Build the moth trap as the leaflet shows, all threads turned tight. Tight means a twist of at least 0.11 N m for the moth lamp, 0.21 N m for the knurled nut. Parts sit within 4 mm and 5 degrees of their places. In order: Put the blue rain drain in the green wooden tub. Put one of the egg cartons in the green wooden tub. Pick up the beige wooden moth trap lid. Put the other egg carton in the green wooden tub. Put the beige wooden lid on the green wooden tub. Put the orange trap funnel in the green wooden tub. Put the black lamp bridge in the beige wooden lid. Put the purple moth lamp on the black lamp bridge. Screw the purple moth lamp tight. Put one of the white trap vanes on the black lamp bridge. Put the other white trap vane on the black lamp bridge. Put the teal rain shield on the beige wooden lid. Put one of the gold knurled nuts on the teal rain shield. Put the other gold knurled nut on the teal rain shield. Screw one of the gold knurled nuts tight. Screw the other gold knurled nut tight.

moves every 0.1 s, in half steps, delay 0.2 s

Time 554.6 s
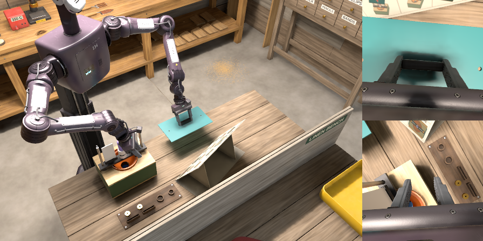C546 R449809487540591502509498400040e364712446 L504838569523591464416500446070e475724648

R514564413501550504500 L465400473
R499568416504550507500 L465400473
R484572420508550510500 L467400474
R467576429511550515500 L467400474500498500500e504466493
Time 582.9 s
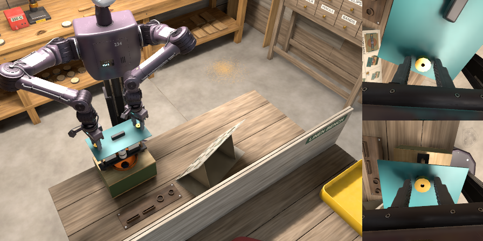C546 R397794489501600500424501565040e331693498 L445794520500600500413500549040e501682544

R499498504498396500500 L501500504500396500500
R499498504500396500500 L501500502500396500500e513524499
R500498502500396502500e507500497 L500500502498396500500
R502498500498398500500 L500498502498396500500
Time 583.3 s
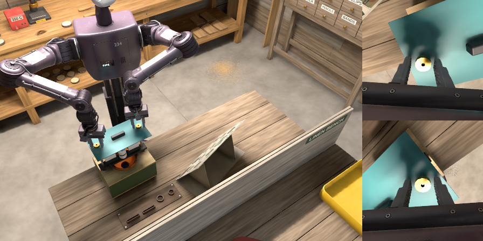C546 R397794489501600500400501492040e332690499 L445794520500600500404501474040e504687544

R501500502498396500500 L500498502500396500500
R501498504498396500500e503504497 L501500502500396500500e510522500
R501498504500396500500 L501500502500396500500
R500500502500396500500 L501498504500396502500
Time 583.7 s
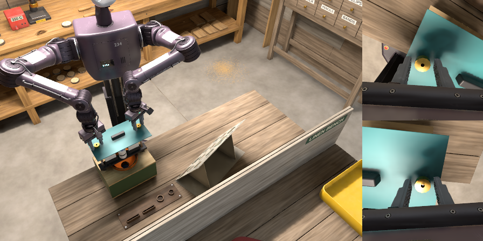C546 R398794489501600500436501424040e333689499 L445794520501600500451500413040e506693544

R500500502498396500500e503506497 L501500504500396500500e501504502
R501498502498396500500 L501500502500396500500e494492499
R499498504498396500500 L500498502500396500500
R500498502498396501500e505504497 L499498504500396500500e498496500
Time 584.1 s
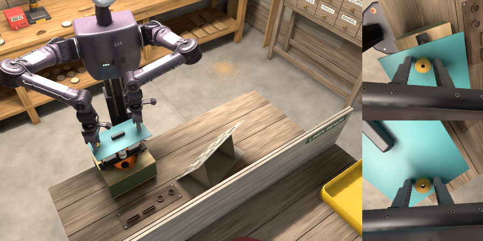C546 R398794489501600500508500400040e332689499 L445794520500600500527500404040e508696544

R501498502500396502500 L500498502500396500500e498490500
R501498502500396500500 L500498502500396500500
R501498502500400500494 L501500504500402500494
R499498504500428500500 L501500502500428500500
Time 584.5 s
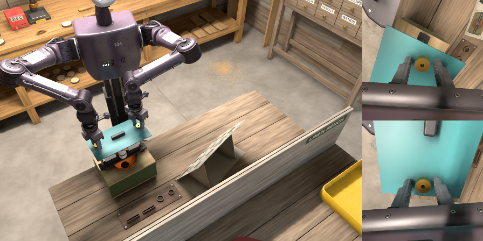C546 R398794489501600500583499444040e333688499 L445794520500600500592500460040e508696544

R501498502498460500500 L501500502500458500500e504502501
R501500502500482500494 L500498502498482500500
R499500504500494500494
R499498504500500500494 L499498504500500500494
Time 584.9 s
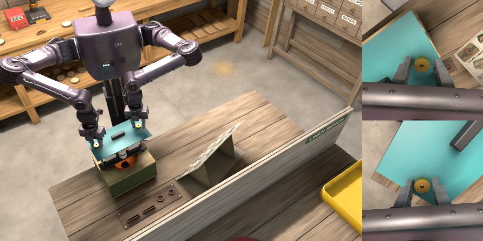C546 R398794489501600500597499477031e333687499 L445794520500600500600500496035e509698544

R501498502500502500494
L501500502500500500494
R501498502500500500494
hold
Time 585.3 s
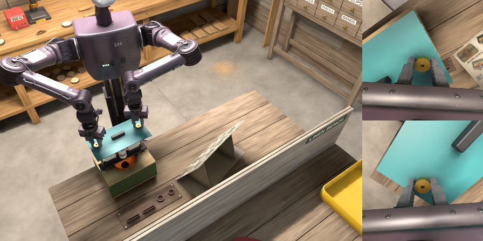C546 R397794489501600500598499478027e334687499 L444794520500600500600500496027e508698544

hold
R501498502500544500500 L501500502500544500494
R501498502500588500500 L501500502500588500500
R500498502500602500500 L501500502500602500500e492482498
R500498502500604500500 L501500502500604500500
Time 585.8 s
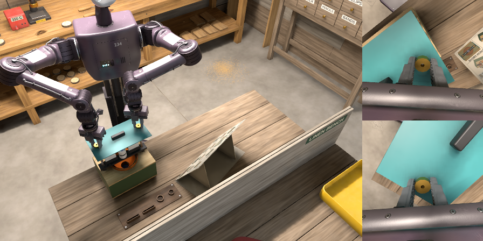C546 R398794489501600500594499465027e333687499 L445794520500600500599500483026e508697544

R500498502502604500500 L501500502500604500504e492474500
R499498504502604500500 L501500502500604500500
R499498504500604500500e499512498 L501500502500604500500
R499498504500604500500 L501500502500604500500
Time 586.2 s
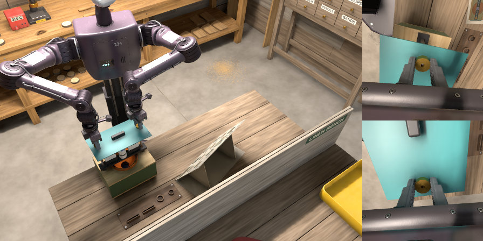C546 R398794489501600500542500409027e331692498 L445794520500600500558500419025e507692544

R499498504502604500500 L501500502500604498500
R499498504502604500500 L501500502500604498500e486476499
R499498506502604500500 L501500502500604500500
R501498506502604500500e499512498 L501500502500604500500e484474500
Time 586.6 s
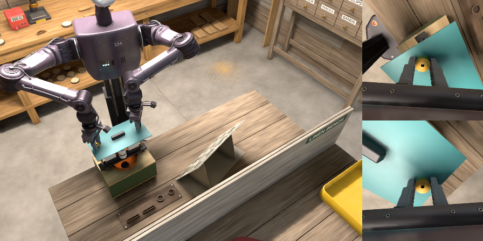C546 R398794489501600500466500406027e330695498 L445794520500600500484500401025e504688544

R501498506502604500500 L501500504500606500500
R501498506500604500500 L501500504500604500500
R501498506500604498500e499512498 L501500504500604500500e480476499
R503498507502604499500e504494499 L501500504500604500500
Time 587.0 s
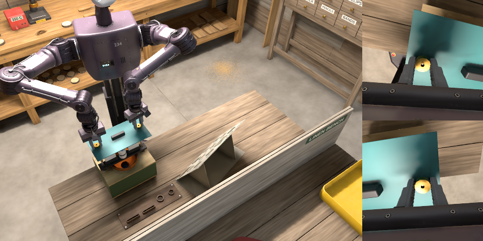C546 R397794489501600500409500458027e329698498 L445794520500600500418500442025e501682544

R503498507502604499500e504492499 L501500504500604500500
R503498507502604499500 L501500502500604500500
R503498507502604500500 L501500502500604500500
R503498505500604500500e507498497 L501500502498604500500e475476502
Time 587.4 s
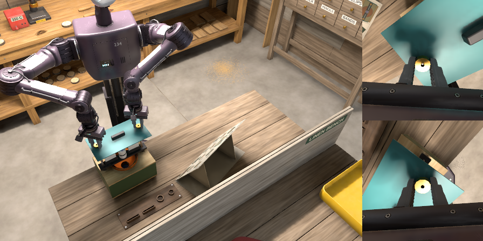C546 R397794489501600500406501535027e329698498 L445794520500600500401500517025e497676545

R503498505500604498500e508486500 L501500502500606500500
R505498505502604499500 L501500502500604500500e490494500
R505498505502604499500 L501500502500604500500
R505498505500604500500e502502499 L503500503500604500500e503506497
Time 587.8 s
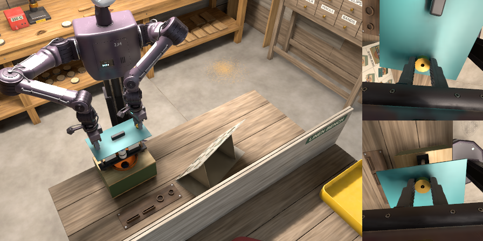C546 R397794489501600500459501591027e329698498 L445794520500600500443500582025e492671545

R503498505500604500500e509490498 L501500502500604500500
R503498503502604499500 L501500502500604500500e503506497
R503498503500604498500 L501500502500604500500
R503498503500600500513 L501500502500598500515
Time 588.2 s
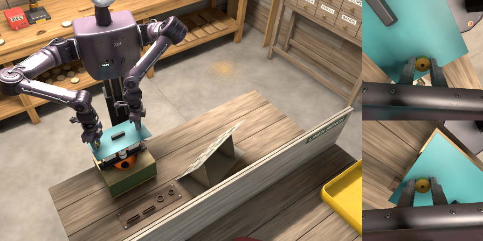C546 R397794489500600500536500593027e329698498 L445794520500600500518500598025e491670546

R503498503500572498500e504506499 L501500502500572500500
R503498503500542498500 L501500502500542500500
R501498502500518500500 L501500502500518500500
hold
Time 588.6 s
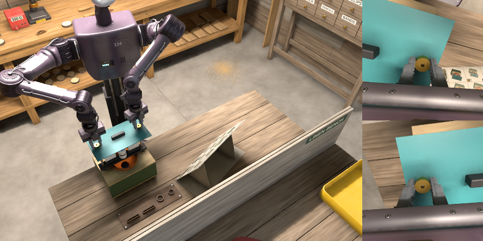C546 R397794489501600500587499550031e328701498 L445794520500600500576500565025e489669546

R501500502500500500500
L501500504
hold
hold
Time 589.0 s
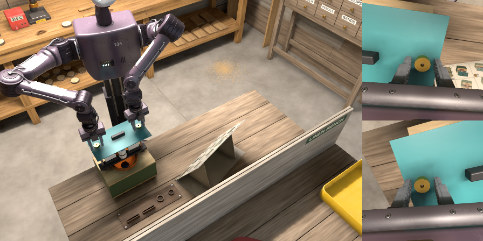C546 R398794489501600500591499542040e328701498 L445794520500600500581500559040e488668546

hold
R501498502500456500500 L501498502498458500500
R501498502500412500500 L501498502498414500500
R501498502498398500500e506486499 L501500502500396500500
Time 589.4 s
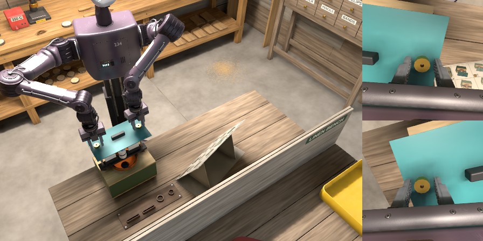C546 R398794489501600500589499546040e328701498 L445794520500600500578500562040e489668546

R501498502498398500500 L501500502500396502500
R501498504498396501500 L501498502500396502500
R501498504498394501500e511486498 L501498504500396500500
R500498502500396500500 L501498504500396500500
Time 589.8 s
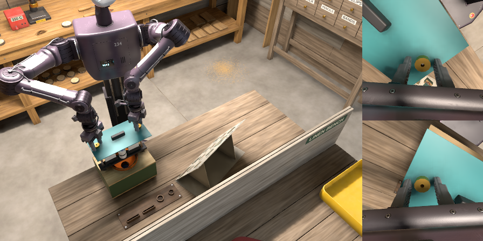C546 R398794489501600500522500597040e329698498 L445794520500600500503500600040e496675545

R500498502500396500500 L500500502500396500500
R501498502498396500500e511484498 L500500502500396500500e513522497
R501500504498396500500 L501500502500396500500
R501498504498396500500 L501498504500396500500
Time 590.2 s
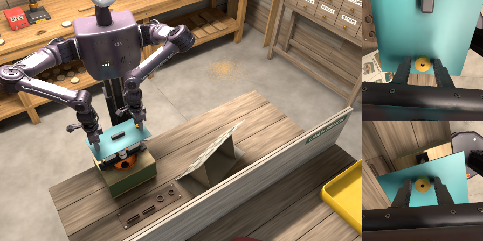C546 R398794489501600500446500584040e330695498 L445794520500600500431500573040e500681544

R499498504500396502500e513484499 L500498502498398500500
R501498502498396501500 L500500502498396500500
R501498502498396500500e512482501 L501500504500396500500
R501498502500396500500 L501498502500396500500
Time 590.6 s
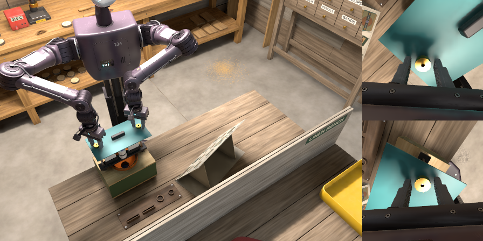C546 R397794489501600500405501531040e331692498 L445794520500600500401500513040e503685544

R500498502500396500500 L501498502500396500500e510518500
R500500502498396500500e502504499 L501500502500396500500
R500498502498396500500 L500500502500396500500
R500498502500396500500e505506497 L499500504500396500500
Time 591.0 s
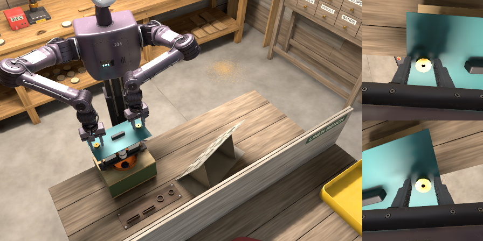C546 R398794489501600500411501454040e333688499 L445794520500600500421500439040e506690544

R501498502500396500500 L500498502500396500500
R501500504498396500500 L501498502500396500500
R501498504498396500500e502504499 L501500504500396500500e500498500
R501498502498396500500e499512498 L501500504498396500500e496490499
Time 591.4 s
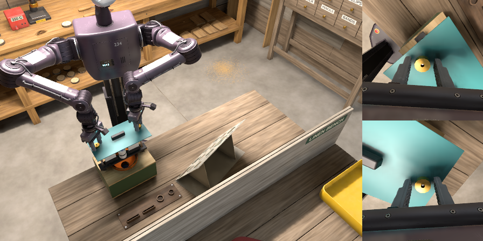C546 R397794489501600500469501405040e333689499 L445794520500600500488500401040e508695544

R500498502500396500500 L500498502500396500500
R500498502500396500500 L500498502500396500500e502498500
R501498502498396500500e503504497 L501498502500396500500e496492501
R499500504498396501500 L501498504500396500500
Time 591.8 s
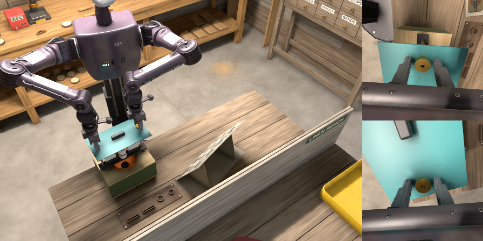C546 R397794489501600500546500411040e332689499 L445794520500600500562500422040e508697544

R499500504498402501494 L499500504500402500494
R501498502500428500500 L500500502500428500500
R501498502500458500500 L501500502500458500500e504502501
R500498502500482500500 L501498502500482500500
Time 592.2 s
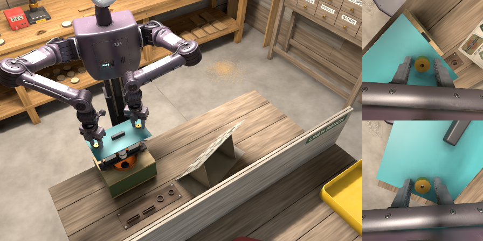C546 R398794489501600500594499466040e333688499 L445794520501600500599500484040e508698544

L500498502500496500494
R500498502500500500494 L500498502
L501500502498500500494
R501498502500500500494
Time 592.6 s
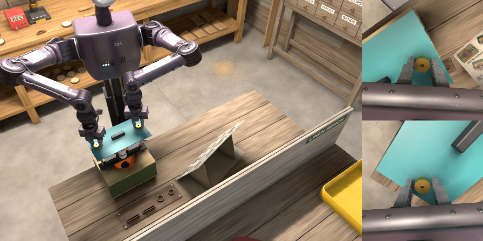C546 R397794489501600500598499478029e333687499 L445794520500600500600500496028e508698544

L503500503500500500494
R501498502500500500494
L503500503500500500494
hold
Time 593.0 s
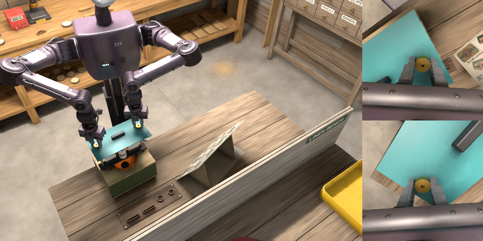C546 R397794489501600500598499478027e333687499 L444794520500600500600500496026e508698544

R501498502500508500500 L503500505500508500500
R501498502500544500500 L503500505500544500500
R501498502500582500500 L503500505500582500500
R501498502500600500500 L503500505500602500500e490482498
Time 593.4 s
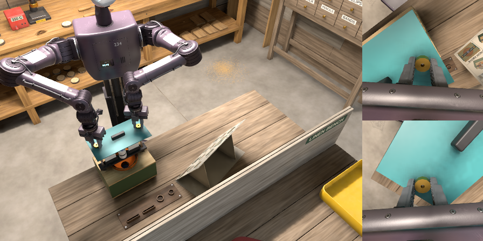C546 R397794489501600500596499472027e333688499 L444794520500600500599500490025e509698544

R501498502500604500500 L503500505500606500500
R501498502500606500500 L503500505500606500500e490476500
R501498504502604500500e499514498 L503500505500606500500
R501498504502604500500 L503500503500606500500
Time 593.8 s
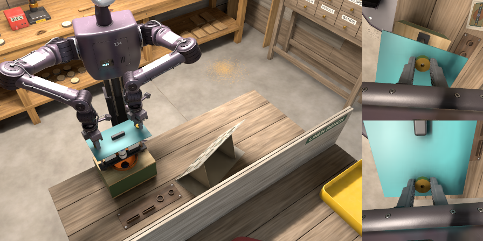C546 R398794489501600500542499409027e331692498 L444794520500600500559500419025e507693544

R501498504500604500500 L503500503500606498500
R501500504500604500500 L503500503500604498500e488474499
R501500504502604500500e499512498 L503500503500606500500
R501500504502604500500 L503500503500606500500
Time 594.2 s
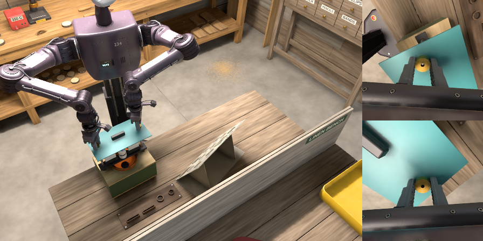C546 R398794489501600500475500403027e330695498 L444794520500600500494500400025e505690544

R501500504500604500500 L503500503498606500500
R501500504500604498500 L503500503498606500500e484474500
R501500504502604499500 L503500503500606500500
R501500504502604500500e500502498 L503500503500606500500
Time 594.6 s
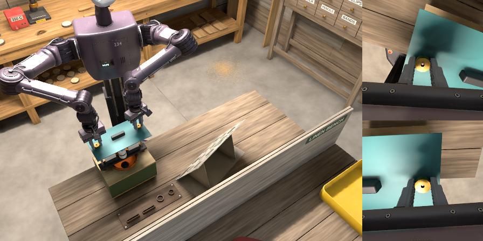C546 R397794489501600500414500450027e329698498 L444794520500600500425500434025e502684544

R503500505502604500500e509490498 L501500502498606500500
R503500505500604500500 L501500502498604500500
R503500505500604500500e500508498 L501500502500604500500e475474500
R503500505502604499500e502506499 L501500502500604500500
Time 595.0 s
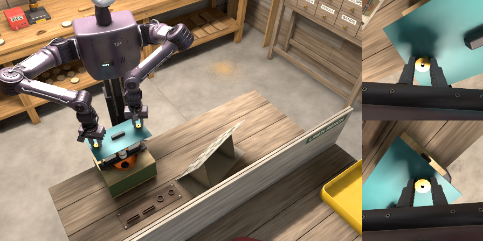C546 R397794489501600500406501535027e329699498 L445794520500600500401500517025e498677545

R503500505502604499500e504492499 L501500502500604500500
R503500505500604500500 L501500502498604500500
R503500505500604500500 L501500502498604500500e492494500
R503500505502604499500e498506500 L501500502500604500500
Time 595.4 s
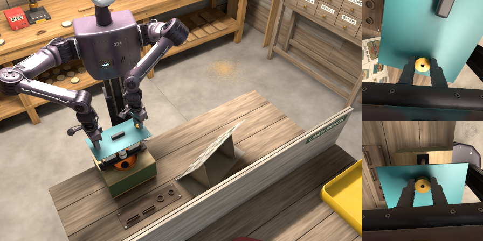C546 R397794489501600500450501587027e329699498 L445794520500600500435500576025e493673545

R503500505502604499500e506492499 L501500502500604500500e496500499
R503498505500606500500 L501500502500606500500e500504498
R503498505502604500500 L501500504500604500500e503506497
R503498503502604499500 L501500504500604500500e499502498
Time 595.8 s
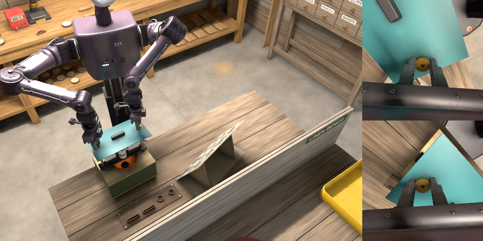C546 R397794489501600500526500596027e329699498 L445794520500600500508500600025e491671545

R503498503500600498513 L501500504500600500515
R503498503500572500500 L501500504500572500500
R503498503500542500500 L501500504500540500500
R503498503500518498500 L501500504500518500500
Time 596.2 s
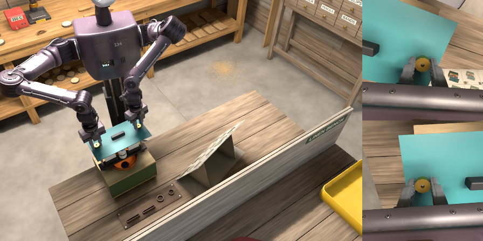C546 R397794489501600500585500553027e328701498 L445794520500600500573500568025e491670546

hold
R499500504500500500500
hold
hold
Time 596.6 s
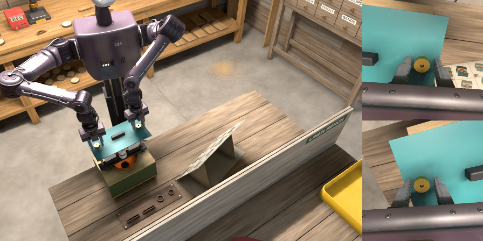C546 R398794489501600500591499542040e328702498 L445795520500600500581500558040e489669546

hold
R501498502500456500500e509490498 L501498502498456500500
R501498502500412500500 L501498502498412500500
R501498502498396500500 L501500502500398500500
R501498504498396500500e508486500 L501500502500398502500
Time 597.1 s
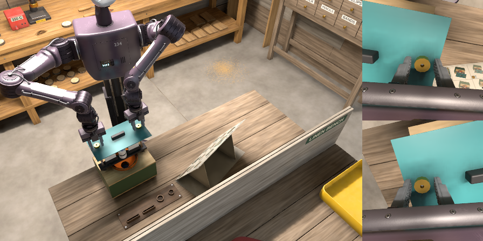C546 R397795489501600500585499553040e328701498 L445794520500600500573500569040e490670545

R501498502498396500500 L501498502500396502500
R501498502498396501500 L501498504500396500500
R501498504498396501500e511484498 L501498502500396500500e515524495
R499498504500396500500 L501500502500396500500
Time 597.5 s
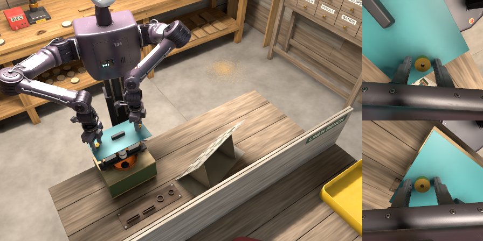C546 R398795489501600500522500598040e329698498 L445794520500600500503500600040e496676545

R501498502500396500500 L499500504500396500500
R501498502498396500500e508484500 L499500504500396500500
R500498502498396500500 L501498502498396500500
R501498502498396500500 L501498502498396500500e513522499
